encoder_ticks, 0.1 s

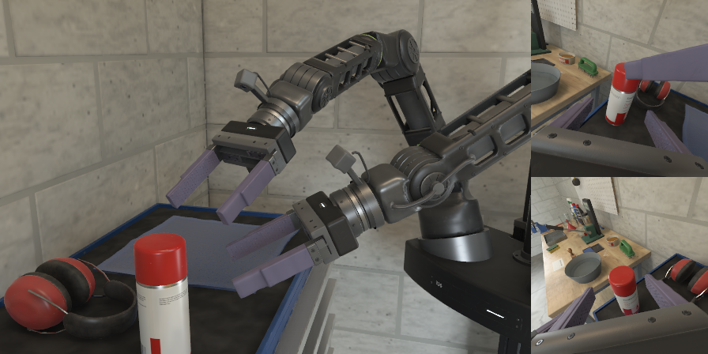R joints -28 28 -7 83 -35 20 22, 737 -4 210, 81 27 -53, 32 -95 0, 92. L joints -26 23 -14 106 -10 -8 -6, 708 52 137, 85 -32 -42, -35 -94 0, 96. Torso joints 540. Camera 964 579 408, -47 -85 -25, -87 49 0
1735,2370,1969,2994,1652,2272,2297,92,1758,2308,1883,3254,1932,1956,1978,96,540

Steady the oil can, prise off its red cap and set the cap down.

1736,2371,1970,2993,1652,2272,2297,92,1766,2327,1890,3239,1930,1952,1981,96,540
